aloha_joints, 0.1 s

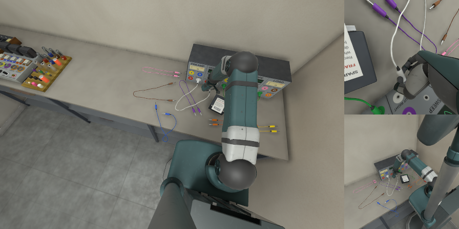R joints -9 65 86 9 -100, 659 54 927, 46 -53 -71, -4 79 -61, 3, tips 18 34 106, 19 58 108, 6 46 62. Torso joints 850. Base. Camera -2 189 1778, 40 11 -91, 26 -96 0
[-0.150, 1.135, 1.500, 0.156, -1.742, 0.03, 0.018, 0.034, 0.106, 0.019, 0.058, 0.108, 0.006, 0.046, 0.062, 0.850, 0.000, 0.000, 0.000]

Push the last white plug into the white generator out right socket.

[-0.095, 1.237, 1.310, 0.301, -1.842, 0.00, 0.020, 0.049, 0.098, 0.021, 0.043, 0.098, 0.006, 0.046, 0.062, 0.850, 0.000, 0.000, 0.000]
